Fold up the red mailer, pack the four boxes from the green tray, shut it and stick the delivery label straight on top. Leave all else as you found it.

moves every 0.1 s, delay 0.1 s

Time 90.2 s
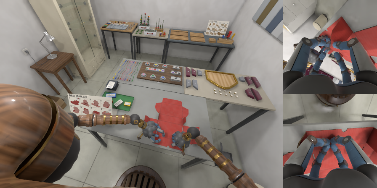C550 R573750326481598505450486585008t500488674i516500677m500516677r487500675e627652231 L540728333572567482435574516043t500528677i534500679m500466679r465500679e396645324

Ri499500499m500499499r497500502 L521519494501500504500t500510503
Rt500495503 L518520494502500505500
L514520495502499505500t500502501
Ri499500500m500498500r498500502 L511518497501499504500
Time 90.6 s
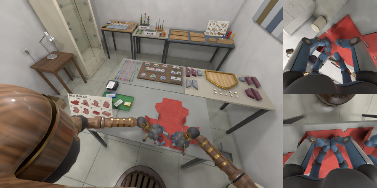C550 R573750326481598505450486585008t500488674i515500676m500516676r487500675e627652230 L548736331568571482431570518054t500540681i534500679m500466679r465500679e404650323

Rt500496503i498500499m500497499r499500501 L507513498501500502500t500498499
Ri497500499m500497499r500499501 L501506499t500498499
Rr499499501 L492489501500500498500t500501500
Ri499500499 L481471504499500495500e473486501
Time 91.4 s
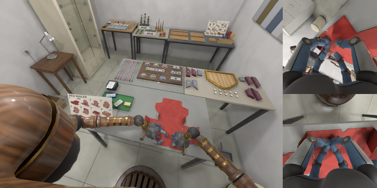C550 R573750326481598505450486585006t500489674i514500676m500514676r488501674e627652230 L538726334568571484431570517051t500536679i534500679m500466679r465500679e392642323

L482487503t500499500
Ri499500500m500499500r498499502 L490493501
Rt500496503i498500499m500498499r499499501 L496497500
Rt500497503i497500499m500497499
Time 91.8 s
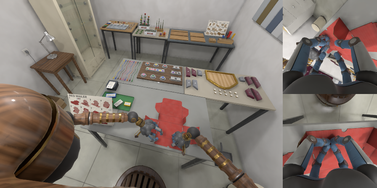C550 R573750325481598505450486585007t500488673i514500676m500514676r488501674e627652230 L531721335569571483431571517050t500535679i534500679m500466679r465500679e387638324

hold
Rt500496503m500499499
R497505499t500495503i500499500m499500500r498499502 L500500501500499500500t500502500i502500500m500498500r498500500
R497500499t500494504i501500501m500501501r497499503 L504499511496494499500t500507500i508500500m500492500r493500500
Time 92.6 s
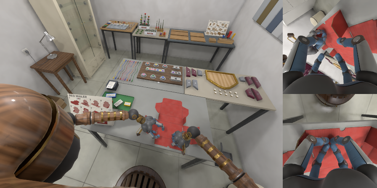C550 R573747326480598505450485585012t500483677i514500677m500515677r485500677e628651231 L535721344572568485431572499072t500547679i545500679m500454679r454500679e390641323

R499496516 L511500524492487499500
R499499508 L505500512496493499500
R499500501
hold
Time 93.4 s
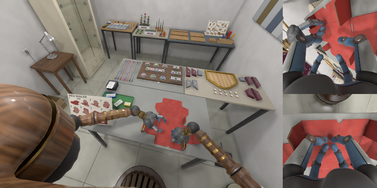C550 R572745334480598505450485585019t500481679i519500679m500519679r481500678e626652237 L540721356575565490435571474079t500549679i549500679m500450679r450500679e396646321

R500500512 L508499518494491500500
R500499515 L509499520493489499500
R499499519 L511499524491487499500
R499500521 L511499529490485499500
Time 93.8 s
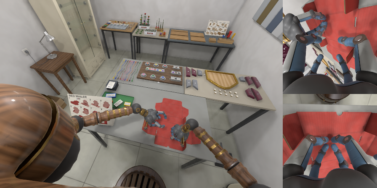C550 R572745340480598505450486585019t500481679i519500679m500519679r481500678e624652244 L544721365577564495441568456079t500549679i549500679m500450679r450500679e402650321

R500499522 L513499530489485499500
R500501520 L513499530490485499500
R500504517 L513498529490484499500
R499507512 L513498529490484499500e521504507
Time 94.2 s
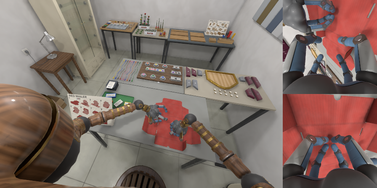C550 R572745349480598504450486585019t500481679i519500679m500519679r481500678e622651252 L549721379578563502454559434079t500549679i549500679m500450679r450500679e411653321

R500510505 L512498529490484499500e521502510
R500511501 L511498527491485499500
R500509500 L510498523492487499500
R499509499 L508499517494491499500
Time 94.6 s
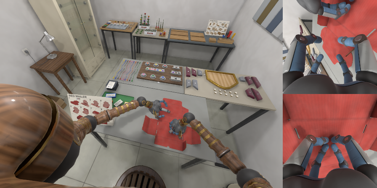C550 R572749352480598505450486585017t500482677i519500679m500519679r482500678e620651254 L555720392577563509471547417079t500549679i549500679m500450679r450500679e419654325

R499509499t500497502 L505500510497495500500
R499509500t500496503r497499502 L502500505499497500500
Rt500495504r496499503
Rt500493504
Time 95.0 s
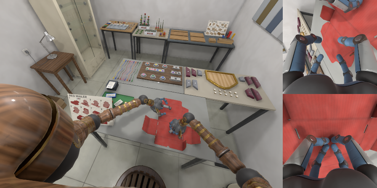C550 R573749353481598505450486585015t500484676i519500679m500519679r483501677e620651256 L557720397577563511478543412079t500549679i550500679m500450679r450500679e422654327

R498509499r495498503
Rt500492504r494498503
Rt500491505r494498504
Rt500490505r493498504
Rt500490505 L499499500
Rt500489506r492498504
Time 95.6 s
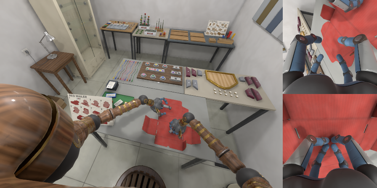C550 R573749353481598505450486585016t500483677i519500679m500519679r483500677e620651256 L557720397577563512478543412079t500549679i549500679m500450679r450500679e421654327

hold
Rt500488506r491499505
Rr490499505
Rt500487507 L500504500
Rt500487507r489499505 L500519500
Rt500486507r488499505 L500533499e512503499
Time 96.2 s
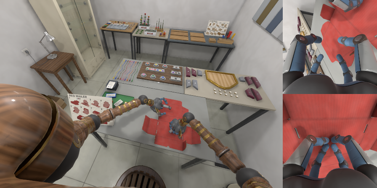C550 R573749353481598505450486585017t500483677i519500679m500519679r483500678e621651256 L557722397577563512478543413079t500549679i550500679m500450679r450500679e423655326

Rt500485507r488499505 L500534497e512504498
L499527494e508505495
Rt500484507r488499505 L498511491
L497496490
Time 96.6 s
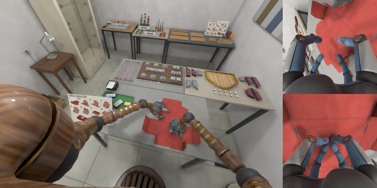C550 R573749353481598505450486585017t500483678i519500679m500519679r482500678e621651256 L556735395577563511478543412079t500549679i550500679m500450679r450500679e426657324

Rt500483507r487500505 L497488489501500500500
Rr487500506 L497486486
Rt500483507r487500506 L496485483r503503499
Rt500482507r486501506 L496485479500500500500r504505499
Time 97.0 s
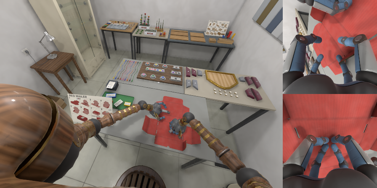C550 R573749353481598505450486585018t500482678i519500679m500519679r482499678e621651255 L555730391577562512478545413079t500549679i550500679m500450679r447496679e421659319

L495487475501500500500
R500511498t500483507 L494490473r505507499e486503484
L494494476499504500500e486497497
Rt500484507r485502506 L493498480499509500500r504508499
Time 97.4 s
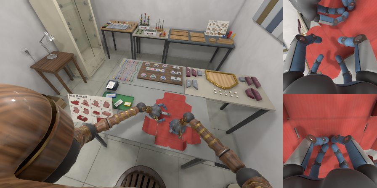C550 R573749353481598505450486585019t500481678i519500679m500519679r481498678e621651256 L552725381578562513477547415079t500549679i550500679m500450679r450494679e414660313

Rr485503506 L494500481499511500500r502509500
L494500482499511500500r501510500
L494502482499511500500r500511500
L493503482500511500500r498512500
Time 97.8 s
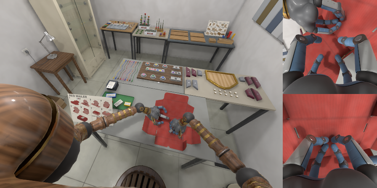C550 R573749353481598505450486585018t500481678i519500679m500519679r481499678e621651256 L550724374579562501464548420079t500549679i550500679m500450679r454496678e410656317

Rr484504506 L493504482500511499500r497511501
L493505483500511499500r495510501
Rt500484507 L492508481500513499500r494508501
Rr484504506 L491510481501513498500r494506501
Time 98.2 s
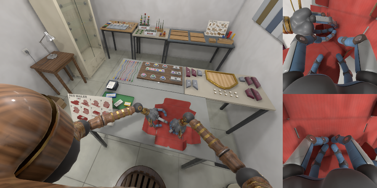C550 R573749354481598505450486585018t500481678i519500679m500519679r481499678e621651256 L547725366578561489451550428079t500549679i550500679m500450679r455503678e408654318

L494510487500508498500r493504502
L498508494r492504502
Rr484504507 L502502501498499501500r490506502
Rt500485507 L505497507497495501500r488507503
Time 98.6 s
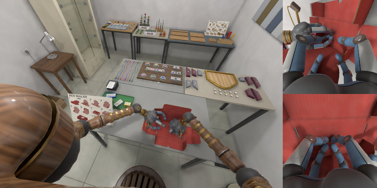C550 R573749354481598505450486585018t500481678i519500679m500519679r481500678e621651256 L544727362578560483446552434079t500549679i550500679m500450679r456500677e407654318

L507495513496491501500r488506503
L509494518496488501500r487503503e504500504
Rr483504507 L509495520497487501500r487502502e505500503
L509496520497487501500r487501502e507502500
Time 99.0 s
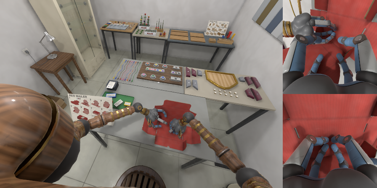C550 R573748354481598505450486585018t500482678i519500679m500519679r481500678e621651256 L548724369578562492455548425079t500549679i550500679m500450679r453504679e408654320

L509498520497488500500r487501502e509505498
L509501519498488500500r489501502e510507496
L509502519499488500500r491502501
L507497516499490499500
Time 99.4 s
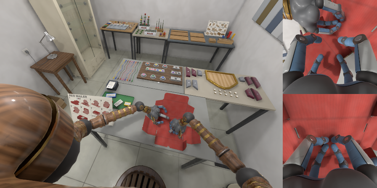C550 R573748354481598505450486585018t500482678i519500679m500519679r481500678e621651256 L551723378578562505468546417079t500549679i550500679m500450679r446500680e412656318

L503482504500496499500r496503500
L498471490502504499500r501501500
L494481477504511499500r507498499
Rr482505507 L492496469505516499500r508497499
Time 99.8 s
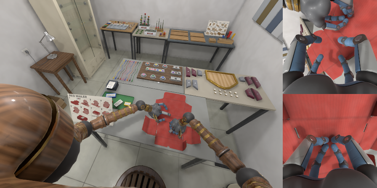C550 R573748353481598505450486585018t500482678i519500679m500519679r481500678e621651256 L551714377579562507469548418079t500549679i550500679m500450679r442503680e408655318

L491503465505518499500r507498499
Rt500485506 L491504465504519499500
L492505464504519499500e490489509
L492505465505519499500e492491508
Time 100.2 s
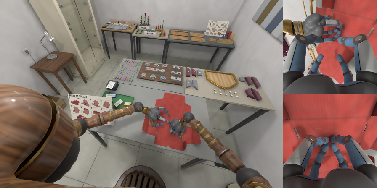C550 R573749353481598505450486585018t500482678i519500679m500519679r481500678e621651256 L548715361579561490450554432079t500549679i550500679m500450679r450500679e402650320

Rt500485506 L492505465505519499500e495493506
L492504465505519499500e496494506
L492504464504519499500e498495507
L492505464504519499500e499495507
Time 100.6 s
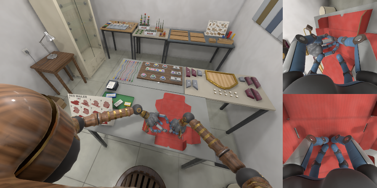C550 R573749354481598505450486585018t500481678i519500679m500519679r481500678e621651256 L544717345575561474435560453079t500549679i550500679m500450679r450500679e400648322

L492504465505519499500e500495507
Rr481505508 L493504466505518499500e502496508
L494504470504516499500e503496508
R500511498500500501500r481506508 L495503476503513500500
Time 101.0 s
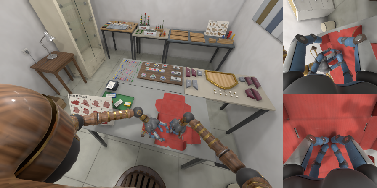C550 R573749354481598505450486585018t500481678i519500679m500519679r481500678e621651256 L541719331568562460427564474079t500549679i550500679m500450679r450500679e399646324

L496502484502508500500
L499501491501504500500
Rt500486506 L500500496500502500500
hold
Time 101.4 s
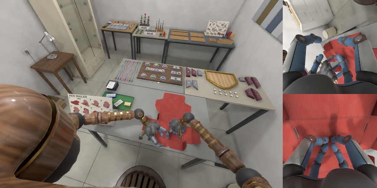C550 R573749354481598505450486586019t500481678i519500679m500519679r481499678e621651256 L539720323563563454425565487079t500549679i550500679m500450679r450500679e400646326

hold
Rr480506508
hold
Rr480507508
L501501500
Rt500487506
hold
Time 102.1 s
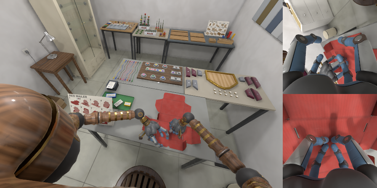C550 R573749354481598505450486586019t500481678i519500679m500519679r481500678e621651256 L539720323562563453425565487079t500549679i550500679m500450679r450500679e400646326

hold
L500517499
Rr479507508 L501534498
L502536500500499500500
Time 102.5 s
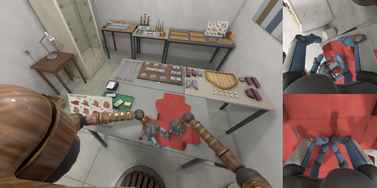C550 R573749354481598505450486586018t500481678i519500679m500519679r481500678e621651256 L539728323562563453425565487079t500549679i550500679m500450679r450500679e403648324

L502528503
L502513506
L502499508
L502490510502500500500
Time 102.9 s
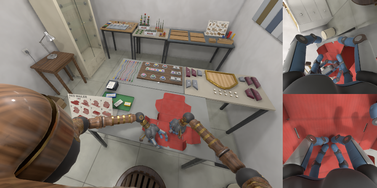C550 R573749354481598505450486586018t500481678i519500679m500519679r481500678e621651256 L540735325563562454425565486079t500550679i550500679m500450679r450500679e406651323

L503486512503500500500
L503484515505500499500
L504483517507500498500t500500499
L505484521508500498500t500499499e497491512
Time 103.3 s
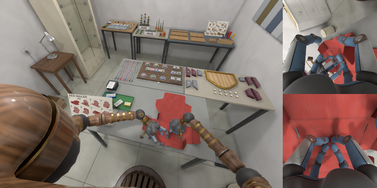C550 R573749354481598505450486585018t500482678i519500679m500519679r481501679e621651256 L541728331564564458426567490081t500551679i550500679m500450679r450500679e404649325

Rr478506508 L506487524509499498500
L507491525509498498500t500498499
Rr478506508 L508494526509498498500
Rr478506509 L508498526510497498500
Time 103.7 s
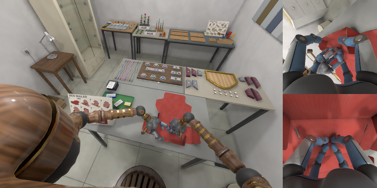C550 R573749354481598505450486585018t500482678i519500679m500519679r481501679e621651256 L544724342566568468428569496078t500548678i550500679m500450679r450500679e404646329

L508502524509497498500t500501501
Rt500486507r478505509 L508505521507497498500t500503501
L506508518505498498500t500503502
L504510511503499499500t500504502
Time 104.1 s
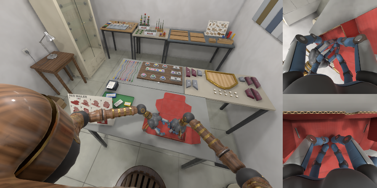C550 R573748354481598505450486585018t500482679i519500679m500519679r481501679e621651256 L547726351569569477429570500077t500547678i550500679m500450679r450500679e407647329

Rt500486506 L502510504t500505502
L501508501501500499500t500507502
Rr477504508 Lt500509502
Lt500511502
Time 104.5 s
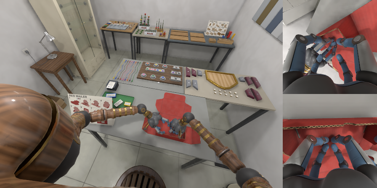C550 R573748354481598505450486585018t500482679i519500679m500519679r481501679e621651256 L547728353568570479429570501074t500544678i550500679m500450679r450500679e408647330

Rt500486505 Lt500512502
Lt500513502
Rr477503508 Lt500513503
Lt500514503
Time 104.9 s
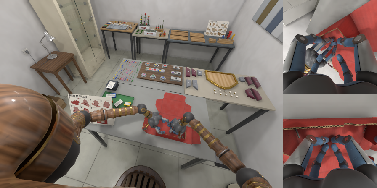C550 R573749354481598505450486585019t500481678i519500679m500519679r481500679e621651256 L547727353568570479429570501076t500546678i550500679m500450679r450500679e408647330

Lt500514503
R500506497t500483505i505500500m500504500r472504507 Lt500514503
R500489497t500476504i510500500m500510500r465503506 Lt500515503
R502471500500501502500t500471503i515500500m500515500r460502504e511493497
R506457505502503505500t500484499i517500501m500518501r477499498e515491494 Lt500516503
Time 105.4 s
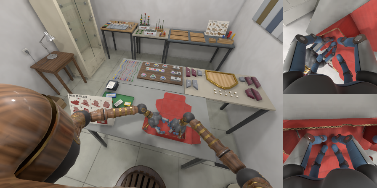C550 R572745353480598505450485586043t500462682i525500678m500525678r456503685e623650254 L547727353568570479428570501077t500547678i550500679m500450679r450500679e407647330

R509456508503506508500t500494497i518500501m500519501r498497495e513493491
R514465512503509511500t500497497i517500500m500517500 Lt500516503
R516475516504510513500t500499498m500511500r506498497
R517482517504510514500i506500500
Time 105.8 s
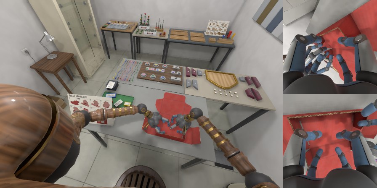C550 R577728358469594512462476589076t500451679i546500679m500546679r448501680e626649249 L547727353568570479428570501079t500549679i550500679m500450679r450500679e407646330

R517485517504511514500
R516487517505511513500 Lt500515502
R516489517505511513500r501500500
R516492517505511513500
